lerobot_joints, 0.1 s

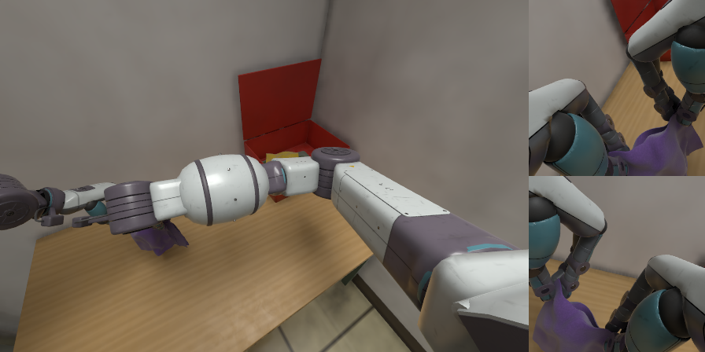R joints 74 11 -86 117 29 -101 100, 504 212 1031, 3 13 -99, 100 -4 2, 2, tips 22 43 154, 29 64 155, 5 67 154. L joints 89 82 -97 124 73 -39 22, 528 312 1032, -4 -12 -99, -89 46 -2, 0, tips 20 -45 153, 31 -63 155, 6 -67 152. Torso joints 562. Base. Head -12 45. Camera 115 -17 1545, 69 -15 -71, -21 -98 0
{"right_j1.pos": 74.4, "right_j2.pos": 11.0, "right_j3.pos": -85.9, "right_j4.pos": 116.5, "right_j5.pos": 28.9, "right_j6.pos": -101.0, "right_j7.pos": 100.2, "right_grip.pos": 2, "right_thumb_x.pos": 21.7, "right_thumb_y.pos": 43.0, "right_thumb_z.pos": 153.7, "right_index_x.pos": 28.6, "right_index_y.pos": 63.5, "right_index_z.pos": 155.1, "right_middle_x.pos": 5.3, "right_middle_y.pos": 67.4, "right_middle_z.pos": 153.6, "left_j1.pos": 88.7, "left_j2.pos": 81.9, "left_j3.pos": -97.3, "left_j4.pos": 124.0, "left_j5.pos": 72.9, "left_j6.pos": -38.5, "left_j7.pos": 21.9, "left_grip.pos": 0, "left_thumb_x.pos": 20.2, "left_thumb_y.pos": -45.1, "left_thumb_z.pos": 153.2, "left_index_x.pos": 30.7, "left_index_y.pos": -63.1, "left_index_z.pos": 155.1, "left_middle_x.pos": 6.0, "left_middle_y.pos": -67.2, "left_middle_z.pos": 152.3, "t1.pos": 562.5, "forward.pos": 0.0, "left.pos": 0.0, "turn_left.pos": 0.0, "pan.pos": -12.1, "tilt.pos": 45.0}

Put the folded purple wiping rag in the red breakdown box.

{"right_j1.pos": 76.3, "right_j2.pos": 13.7, "right_j3.pos": -83.3, "right_j4.pos": 117.9, "right_j5.pos": 32.4, "right_j6.pos": -98.7, "right_j7.pos": 95.6, "right_grip.pos": 0, "right_thumb_x.pos": 24.8, "right_thumb_y.pos": 74.6, "right_thumb_z.pos": 141.5, "right_index_x.pos": 28.4, "right_index_y.pos": 41.1, "right_index_z.pos": 145.2, "right_middle_x.pos": 6.7, "right_middle_y.pos": 60.4, "right_middle_z.pos": 149.5, "left_j1.pos": 90.3, "left_j2.pos": 80.9, "left_j3.pos": -95.1, "left_j4.pos": 125.7, "left_j5.pos": 70.4, "left_j6.pos": -43.0, "left_j7.pos": 29.6, "left_grip.pos": 0, "left_thumb_x.pos": 24.3, "left_thumb_y.pos": -74.4, "left_thumb_z.pos": 141.7, "left_index_x.pos": 28.2, "left_index_y.pos": -40.9, "left_index_z.pos": 145.1, "left_middle_x.pos": 6.6, "left_middle_y.pos": -63.1, "left_middle_z.pos": 150.4, "t1.pos": 562.6, "forward.pos": 0.0, "left.pos": 0.0, "turn_left.pos": 0.0, "pan.pos": -12.2, "tilt.pos": 45.0}
